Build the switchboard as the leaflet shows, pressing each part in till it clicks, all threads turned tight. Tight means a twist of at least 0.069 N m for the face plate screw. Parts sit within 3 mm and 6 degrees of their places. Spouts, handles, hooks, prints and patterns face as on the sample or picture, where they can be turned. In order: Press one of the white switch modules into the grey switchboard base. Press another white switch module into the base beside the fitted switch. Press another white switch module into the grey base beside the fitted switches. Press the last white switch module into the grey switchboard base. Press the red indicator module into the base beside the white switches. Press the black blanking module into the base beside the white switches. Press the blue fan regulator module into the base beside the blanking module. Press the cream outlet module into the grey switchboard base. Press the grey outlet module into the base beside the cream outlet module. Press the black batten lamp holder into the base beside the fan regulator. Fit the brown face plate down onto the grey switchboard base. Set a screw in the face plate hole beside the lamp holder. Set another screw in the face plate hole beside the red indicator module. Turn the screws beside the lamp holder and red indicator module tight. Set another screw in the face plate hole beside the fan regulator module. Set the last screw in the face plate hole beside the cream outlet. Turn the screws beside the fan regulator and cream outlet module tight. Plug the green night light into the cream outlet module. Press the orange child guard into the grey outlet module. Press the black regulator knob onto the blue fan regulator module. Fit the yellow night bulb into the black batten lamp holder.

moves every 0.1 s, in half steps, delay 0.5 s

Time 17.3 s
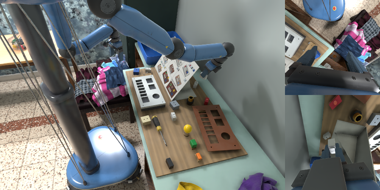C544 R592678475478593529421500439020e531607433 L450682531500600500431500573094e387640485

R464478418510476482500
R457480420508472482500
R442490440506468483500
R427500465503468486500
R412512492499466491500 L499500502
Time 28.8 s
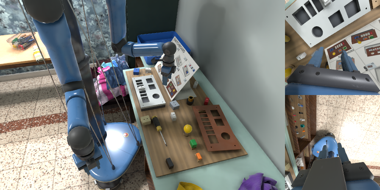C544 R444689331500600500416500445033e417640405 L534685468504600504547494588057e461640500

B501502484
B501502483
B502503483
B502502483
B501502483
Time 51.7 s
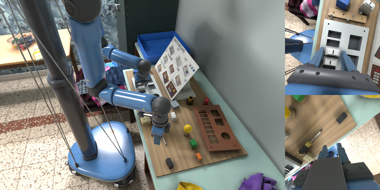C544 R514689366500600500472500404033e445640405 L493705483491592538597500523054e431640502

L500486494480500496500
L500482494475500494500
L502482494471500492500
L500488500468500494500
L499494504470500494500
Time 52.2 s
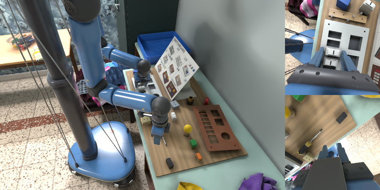C544 R514689366500600500472500404033e445640405 L493705483491592538597500523054e431640502

L498500506477500494500
L498504506483500494500
L499504504491500497500
hold
hold
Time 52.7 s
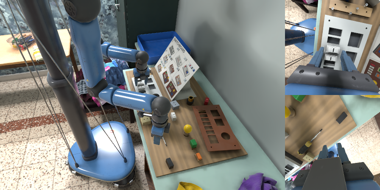C544 R514689366500600500472500404033e445640405 L493701481496599514597501523054e423640507

L500500500500500500460
L500500500500500500460
L498500499500500500460
L498500499500500500464
hold
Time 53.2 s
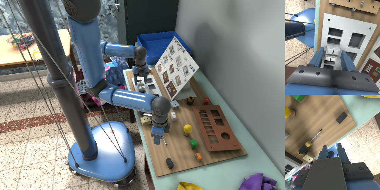C544 R514689366500600500472500404033e445640405 L493701482500600500597500523054e418640509

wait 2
L502506501
L500512500
L500520500
L500526500
L501530503
L501528503
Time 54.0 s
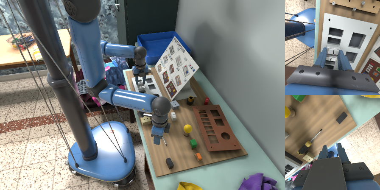C544 R514689366500600500472500404033e445640405 L493701482500600500597500523037e418640509

L503524503
hold
hold
hold
L501514504499500502520
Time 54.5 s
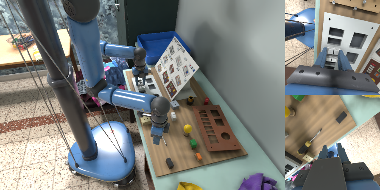C544 R513689366500600500472500404033e445640405 L493703482500600500597500523037e418640509

L501506503
L501502503
L501500503
hold
hold
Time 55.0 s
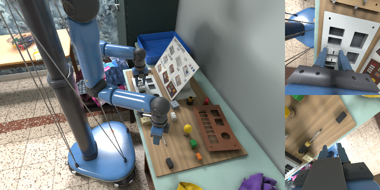C544 R513689366500600500472500404033e445640405 L493703482500600500597499523037e418640509

hold
hold
hold
L500490500500500500483
L500482500500500500460
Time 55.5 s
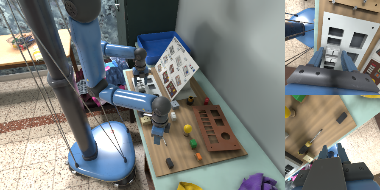C544 R514689366500600500472500404033e445640405 L493703482500600500597500523057e418640509

L497486501500500500460
L495496503500500500462
L495502503
hold
L500502500
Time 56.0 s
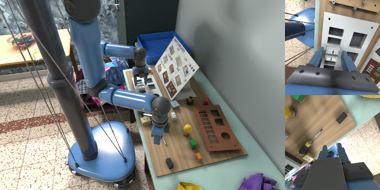C544 R514689366500600500472500404033e445640405 L493701482500600500597500523050e418640509

hold
hold
hold
hold
hold
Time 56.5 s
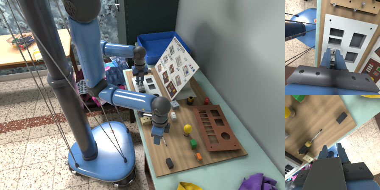C544 R514689366500600500472500404033e445640405 L492701482500600500597500523013e417640509

L500508500
L500516500
L500520500
L500524500
L500530500
L500534500
hold
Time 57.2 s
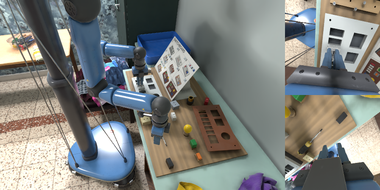C544 R514689366500600500472500404033e445640405 L492702482500600500597500523012e417640509

hold
L500516500
L501500504
L508484526500504500500
L514472551500510500540
L519476574500516500540
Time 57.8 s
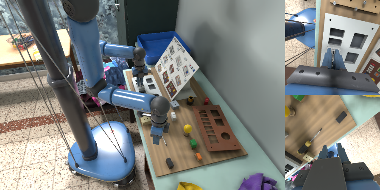C544 R513689366500600500472500404033e445640405 L492702482500600500597500523012e417640509

L524488592500520500540
L528496600500522500540
L530500601500522500531
L530502599503522499500
L530502599503522499500
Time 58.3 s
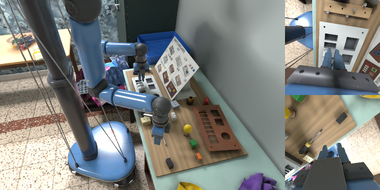C544 R514689366500600500472500404033e445640405 L495698490499600500598501518012e417640509

L526508597502520501500
L523518588502518501500
L518528565501514498500
L512534540501510498500
L506526519
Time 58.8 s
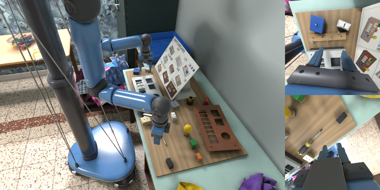C544 R514689366500600500472500404033e445640405 L502698517500600500600500497057e422640507

L503514505
hold
hold
hold
hold
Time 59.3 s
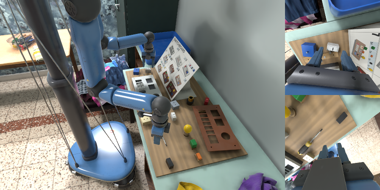C544 R514689367500600500472500404033e445640405 L507704535500600499599500484057e431640510

L500510500
L498522499
L498526499
L500524500
L500518500
L500510500
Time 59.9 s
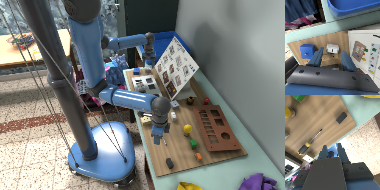C544 R514689366500600500472500404033e445640405 L508706535500600500599500484057e432640510

hold
hold
L500500500500500500460
L500500500500500500460
L500500500500500500460
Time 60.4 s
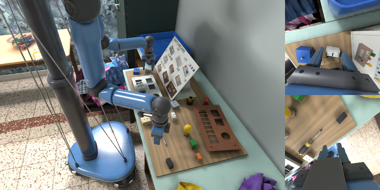C544 R514689366500600500472500404033e445640405 L507712535500600500599500484057e432639511

hold
L500500500500500500460
L500500500500500500490
L500500500500500500490
L500500500500500500490
hold
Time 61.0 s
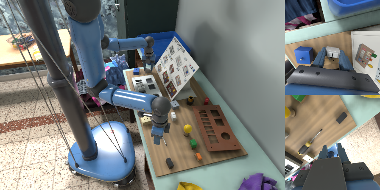C544 R514689366500600500472500404033e445640405 L507712535500600500599500484042e433639511

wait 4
L500482500
L498464493500498500500
L489452469499492502500
L479448444499486502500
L471456423500480500500
L465468408500478500500
L465476402500476500500
L465482402499476502500
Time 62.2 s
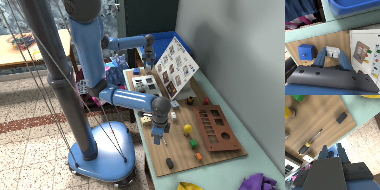C544 R514689366500600500472500404033e445640405 L507707534500600500599500485041e432640510

L465484404497476501500
L467486409498476499500
L473496423498480499500
L479504442497486501500
L488506466497492501500
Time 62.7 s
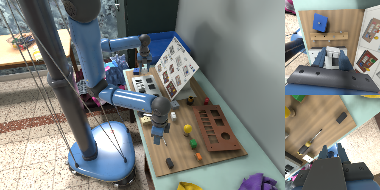C544 R514689366500600500472500404033e445640405 L499697511500600501600500505041e420640507

L496506488500496500500
L499504497
hold
L500500500
hold
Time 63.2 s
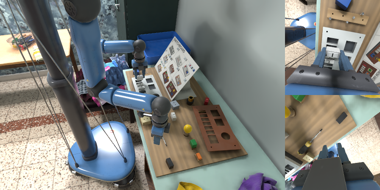C544 R514689366500600500472500404033e445640405 L491695490500600500597500523041e414640509

L500504500
L500522500
L500540500
L502536501
L500522500
L500516500
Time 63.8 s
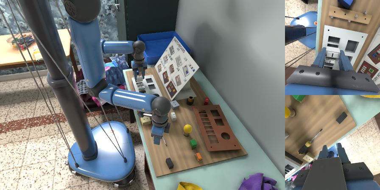C544 R514689366500600500472500404033e445640405 L491696490500600500597500524041e414640509

L500520500
L500522500
L500524500
L500524500
L500530500
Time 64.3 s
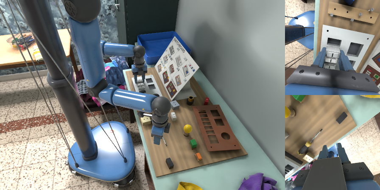C544 R514689366500600500472500404033e445640405 L491704490500600500597500524041e414640509

L500532500
hold
hold
L499516502
L500502500499500502513
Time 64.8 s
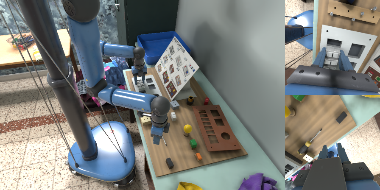C544 R513689366500600500472500404033e445640405 L491706490500600500597500524041e415640509

L500500500
hold
hold
hold
hold
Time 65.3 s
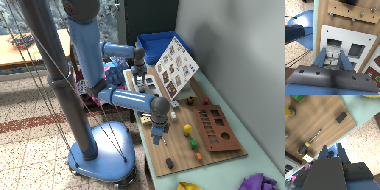C544 R514689366500600500472500404033e444640405 L491706490500600500597500524041e414640509

hold
hold
R508502515500496500524 L500482500
R516506535500492500500 L499460504
R526508553500488500500 L494444523500496500500
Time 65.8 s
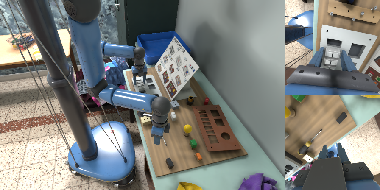C544 R514689366500600500472500404033e445640405 L491706489499600500597501524054e414640509

R535510571500484500500 L489440547500492500500
R542512584500480500500 L483450575500488500500
R546514589501478498500 L481466595500484500500
R548514590501478498500 L480476603502482501500
R545514591502478501500 L477482606502482501500
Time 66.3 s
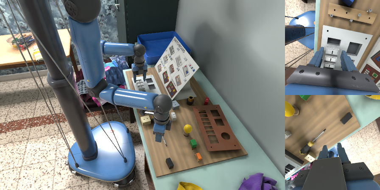C544 R516690372500600500476500403033e444640405 L491700490499600500597501524054e414640509

R547514592502480501500 L479484607502482501500
R546516589501480498500 L479484607502482501500
R544522584501480498500 L475482606502482501500
R541530579502480501500 L468482603502482501500
R530538556502486501500 L456484599502482501500
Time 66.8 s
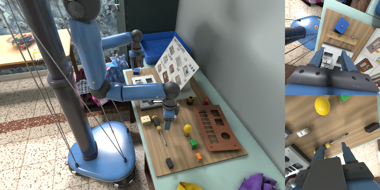C544 R529694395500600499496499400057e448640403 L486689514500600500593500537054e408639506

R516538533501492498500 L447484594502482501500
R508526515 L439482589502482501500
R501514503 L430480582502482501500
L422482575502482501500
L419482572502482501500
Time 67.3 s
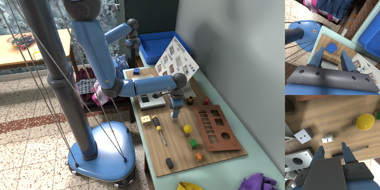C544 R540700418499600499515500401057e461639405 L479684542500600499585500553054e411639501

L417482571501482503500
L417484571501482503500
L418486569502482501500
L421488566502482501500
L435496556501486503500
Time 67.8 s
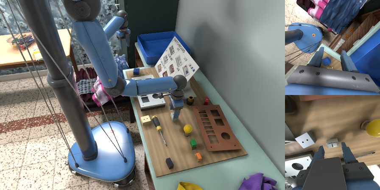C544 R542706421500600500517500401057e464639406 L460679565501600500575500566054e417640500

R500500500 L450502542499490502500
L473506525
L490506509502498501500
hold
L500500500
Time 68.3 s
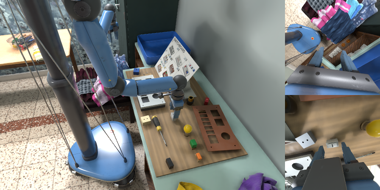C544 R542706421500600500517500401057e464639406 L438675584501600500562500578054e422640508

hold
hold
R499510502
R499520502502500501500
R500524500
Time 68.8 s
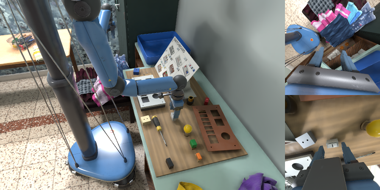C544 R542706421500600500517500401057e464639406 L433676588500600500560500580054e423640512

R499524497
R498518499
R500510500
hold
hold
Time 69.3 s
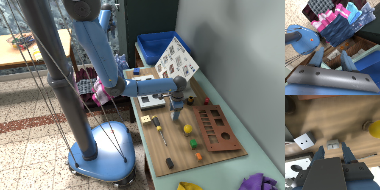C544 R542709421500600500517500401057e464639406 L433676588500600500560500580054e423640512

R500500500500500500460
R500500500500500500460
R500500500500500500460
R500500500500500500460
R500500500500500500490
R500500500500500500490
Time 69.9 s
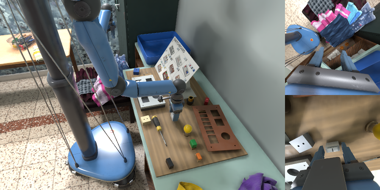C544 R542712421500600501517501401057e465639406 L433676588500600500560500580054e423640512

R500500500500500500490
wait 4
R497482501
R494464504500496500500
R485458514500484500500
R475460525500474500500
R468468533500468500500
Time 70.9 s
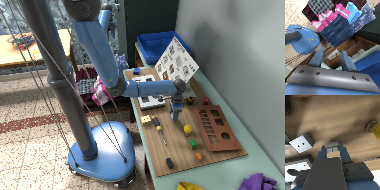C544 R542712421500600501517501401042e465639406 L433676588500600500560500580054e423640512

R465476535500464500500
R465486535499464502500
R467490535499466502500
R465492535500466500500
R465492535502464501500
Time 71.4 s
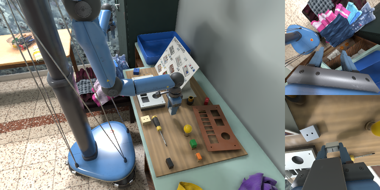C544 R538703425500600500531500405042e461639406 L433676588500600500560500580054e423640512

R465492535502464501500
R465492535500466500500
R467492535500466500500
R465494535500464500500
R465494535500464500500
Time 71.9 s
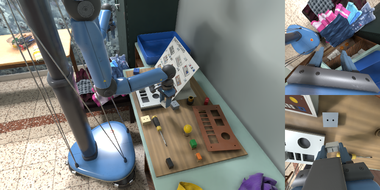C544 R528699435500600500561500421042e455640405 L433676588500600500560500580054e423640512

R467492535502466501500
R467492535502466501500
R465494535500464500500
R465494535499464502500
R465492535499466502500
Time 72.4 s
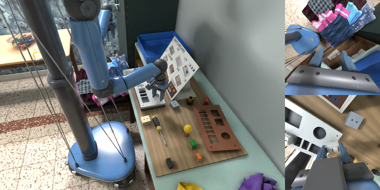C544 R518697445500600500584500446042e450640404 L433676588500600500560500580054e423640512

R465492535502466501500
R465494535502464501500
R465496535500464500500
R467496535500466500500
R468500533502468501500
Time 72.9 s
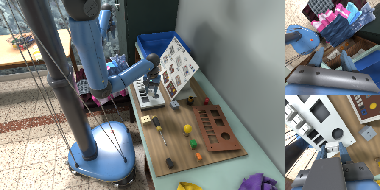C544 R508695456500600500598500481042e449640403 L433676588500600500560500580054e423640512

R471506528502470501500
R482508517500480500500
R493506508
hold
hold
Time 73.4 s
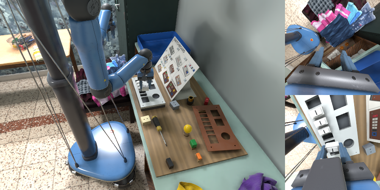C544 R499694466500600500599500515042e449640403 L433676588500600500560500580054e423640512

R500500500
hold
R500504500
R500524500
R501542498
R500536500500498500500
